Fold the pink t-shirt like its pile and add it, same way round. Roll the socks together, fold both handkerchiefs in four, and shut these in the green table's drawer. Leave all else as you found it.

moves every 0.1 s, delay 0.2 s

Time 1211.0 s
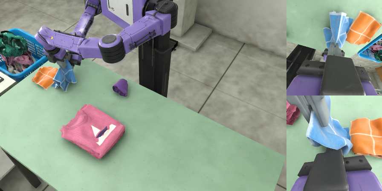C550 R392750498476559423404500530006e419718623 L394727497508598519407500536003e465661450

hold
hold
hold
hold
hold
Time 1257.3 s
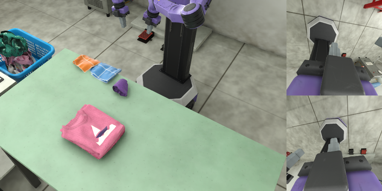C550 R466741600514598490419517557000e417631653 L504741585485598510419482556000e550663509

R498502497499490503500 L499500493
R498502497499488504503 L499499493499499500509
R498503497499487505500 L499499493
R498503497499486505503 L499499492499499500503
R497503497499485505500 L499499491499500500500
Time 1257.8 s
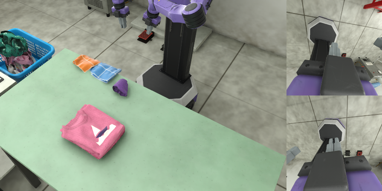C550 R465742599511599490412515546009e418630650 L503741583485598509419483556008e552662508

R497503496498484505503 L499499491499500500503
R497504496498483506500e501502490 L498499491
R498504496498482506500 L498499490499499500503
R497505496498481507500 L498499489498499500500
R497505495498480507505 L498499489498499500503
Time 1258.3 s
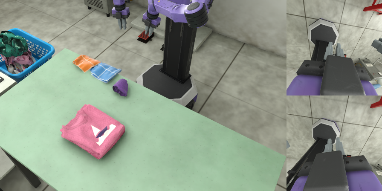C550 R464743598505599490403507523015e418630645 L503740579485599508419483556017e554661507

R497505495498480508500 L498499489
R497505495498480508503 L498499488499499500503e508501498
R496505495497480508500 L498499487499499500500
R496505494497479508503 L498499487498499500500
R496505495497479508500 L498499487
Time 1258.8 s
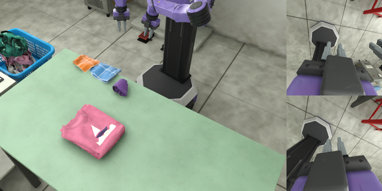C550 R462746596497599488400496491023e420630638 L502740574485599505418485555023e557660506

R496505495498479508503 L498499487498499500505
R496506494498479508500e501505491 L498498486
R496506494497480508503e500506492 L498498486498499500503
R496506494497480508500e500507493 L497498485
R496506494497481508500e501505492 L497499486498499500503
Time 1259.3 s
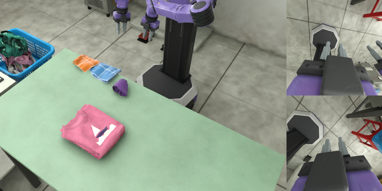C550 R460748593490598482410483460032e421631634 L501739568485599503417486554031e561658505

R496506494497482508500 L497499485
R496506494497483508505 L498499485498499500503
R496506494497483508500 L498498484
R496506494497484507503 L498498485498499499503
R496506494496486507500 L497498484
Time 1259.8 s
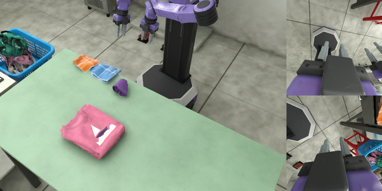C550 R458751590484595474428471437037e421634630 L499739561485599500416487553037e564657504

R496506493496487506503 L497499484498499500503e507499498
R496507494496488506500 L497499484498499500500e507500498
R496506494497489506503 L497498484498499500500e507499498
R496506494497491506500 L497498484498499500500e505498499
R496506494497492505500 L498498485498499500500e506499499
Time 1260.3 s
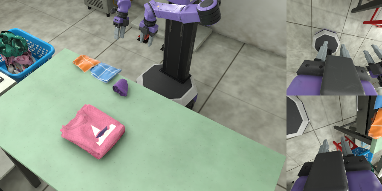C550 R457754587481592465447460425046e421637628 L498738554486599497416489552043e567656504

R498504496497495503500 L499499490
L499500495499500500503
hold
L500500500
hold
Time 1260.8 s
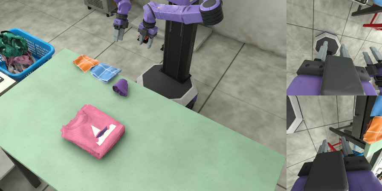C550 R456756585480589460456455423046e421640628 L497738549486599495415490552046e568655503

hold
hold
R498502498499498502503 L499499494500499500503
R497505496497497503504 L498499488499499500505
R496506494496496504500 L497499484498499500500
R497506494496497504500 L497499484498499500503
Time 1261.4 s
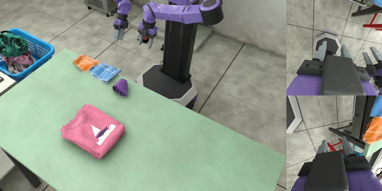C550 R455756585479588458458453422050e420641627 L497737547486599495415490551051e569655503

R497506494496498504500 L497498484498499500500
R497506493495499503500 L497498484498499500503
R498506492495499503500 L498498484498499500500
R498506492494499503500 L498498484498499500503
R499507492494499503500 L497498484
